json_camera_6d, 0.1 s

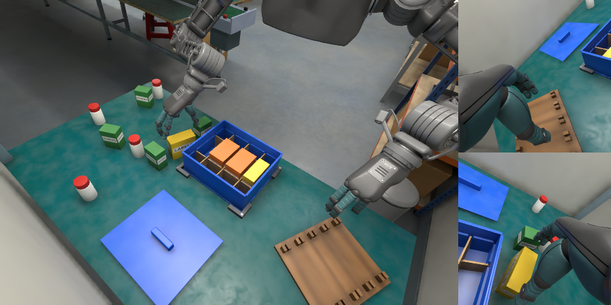R -153 -77 746, -8 66 75, -84 36 -40, 96, tips 15 -10 124, 24 104 125, 6 105 125, -10 40 66. L 263 111 538, -8 67 74, 82 -38 43, 70, tips 15 -4 124, 24 -89 126, 7 -89 126, -10 -40 66. Base. Camera 630, 8 -66 -74
{"right": {"position": [-0.153, -0.077, 0.746], "rotation": [0.537, 0.659, -0.527, -0.840, 0.361, -0.405], "gripper": 0.096, "thumb": [0.015, -0.010, 0.124], "index": [0.024, 0.104, 0.125], "middle": [0.006, 0.105, 0.125], "ring": [-0.010, 0.040, 0.066]}, "left": {"position": [0.263, 0.111, 0.538], "rotation": [-0.569, -0.640, 0.517, 0.819, -0.379, 0.431], "gripper": 0.070, "thumb": [0.015, -0.004, 0.124], "index": [0.024, -0.089, 0.126], "middle": [0.007, -0.089, 0.126], "ring": [-0.010, -0.040, 0.066]}, "base": [0.000, 0.000, 0.000]}

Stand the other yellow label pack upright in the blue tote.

{"right": {"position": [-0.155, -0.073, 0.750], "rotation": [0.537, 0.660, -0.526, -0.840, 0.358, -0.408], "gripper": 0.096, "thumb": [0.015, -0.010, 0.124], "index": [0.024, 0.104, 0.125], "middle": [0.006, 0.104, 0.125], "ring": [-0.010, 0.040, 0.066]}, "left": {"position": [0.263, 0.111, 0.537], "rotation": [-0.569, -0.640, 0.517, 0.819, -0.380, 0.431], "gripper": 0.070, "thumb": [0.015, -0.004, 0.124], "index": [0.024, -0.089, 0.126], "middle": [0.007, -0.089, 0.126], "ring": [-0.010, -0.040, 0.066]}, "base": [0.000, 0.000, 0.000]}
